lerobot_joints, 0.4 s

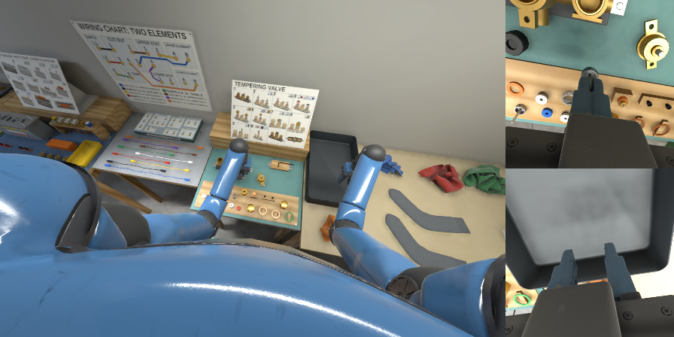R joints 18 20 87 0 -107 -18, 530 -361 141, 0 0 -100, 0 -100 0, 36. L joints -10 10 95 0 -105 10, 491 144 110, -1 0 -100, 0 -100 0, 4. Torso joints 758. Base. Head 11 60. Camera 96 12 882, 49 9 -87, 19 -98 0
{"right_j1.pos": 17.9, "right_j2.pos": 19.9, "right_j3.pos": 86.9, "right_j4.pos": 0.0, "right_j5.pos": -106.9, "right_j6.pos": -17.8, "right_grip.pos": 38, "left_j1.pos": -9.8, "left_j2.pos": 10.3, "left_j3.pos": 94.7, "left_j4.pos": 0.1, "left_j5.pos": -105.3, "left_j6.pos": 9.8, "left_grip.pos": 4, "t1.pos": 758.2, "forward.pos": 0.0, "left.pos": 0.0, "turn_left.pos": 0.0, "pan.pos": 10.8, "tilt.pos": 60.2}

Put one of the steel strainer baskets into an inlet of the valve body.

{"right_j1.pos": 17.9, "right_j2.pos": 19.9, "right_j3.pos": 86.9, "right_j4.pos": 0.0, "right_j5.pos": -106.9, "right_j6.pos": -17.8, "right_grip.pos": 38, "left_j1.pos": -6.8, "left_j2.pos": 22.6, "left_j3.pos": 80.0, "left_j4.pos": -0.1, "left_j5.pos": -102.8, "left_j6.pos": 6.7, "left_grip.pos": 0, "t1.pos": 758.2, "forward.pos": -0.1, "left.pos": 0.0, "turn_left.pos": 0.0, "pan.pos": 10.7, "tilt.pos": 60.2}
